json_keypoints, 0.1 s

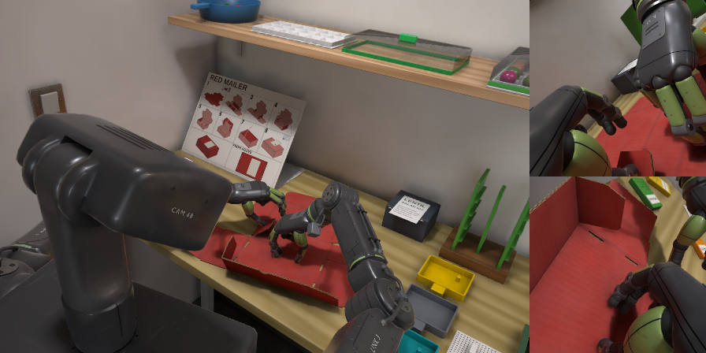R 595 -17 18, 1 -1 -100, 8 100 0, 37, tips 15 21 125, 24 73 125, 6 72 125, -10 40 66, -21 39 59. L 672 61 61, 33 -46 -83, -47 68 -56, 42, tips 14 -18 124, 24 -76 126, 6 -75 125, -10 -40 66, -21 -39 59. Base. Camera -199 -249 715, 81 31 -50, 39 -92 6
{"right": {"points": [593.6, -15.9, 137.7, 592.4, -44.9, 17.8, 596.8, 11.7, 17.5], "thumb": [14.7, 20.9, 124.5], "index": [23.7, 73.0, 125.5], "middle": [6.4, 72.2, 125.3], "ring": [-9.8, 39.7, 65.7], "little": [-21.3, 39.2, 59.5]}, "left": {"points": [632.9, 116.0, 159.7, 657.6, 82.1, 43.1, 687.0, 39.9, 78.2], "thumb": [14.5, -18.2, 124.4], "index": [24.0, -75.6, 125.7], "middle": [6.5, -75.4, 124.7], "ring": [-9.7, -40.3, 66.1], "little": [-20.9, -39.5, 59.5]}, "base": [0.0, 0.0, 0.000]}

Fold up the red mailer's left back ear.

{"right": {"points": [593.4, -15.2, 118.8, 591.5, -50.4, 0.0, 596.5, 10.5, -2.3], "thumb": [15.7, 21.2, 124.6], "index": [23.8, 83.5, 127.1], "middle": [6.5, 73.0, 125.4], "little": [-21.1, 39.3, 59.6]}, "left": {"points": [634.3, 103.1, 144.0, 659.5, 68.3, 27.9, 688.0, 27.7, 61.9], "thumb": [15.4, -19.7, 124.4], "index": [24.0, -75.4, 124.9], "ring": [-9.8, -40.4, 65.8], "little": [-21.5, -39.5, 58.9]}, "base": [0.0, -0.1, 0.000]}
